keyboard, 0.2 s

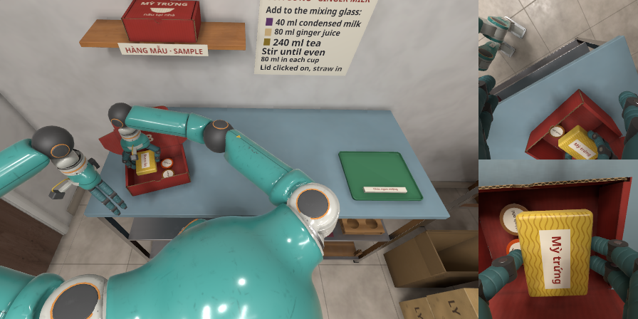R -339 726 524, -1 100 1, -96 -1 -29, 67, tips 0 -45 145, 12 40 146, -12 40 147. L -387 628 329, 0 100 -1, -84 1 55, 126, tips 0 75 146, 12 -74 146, -12 -74 147. Base. Camera 833, 2 80 60, 100 -2 0

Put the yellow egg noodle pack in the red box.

R> f11 x15
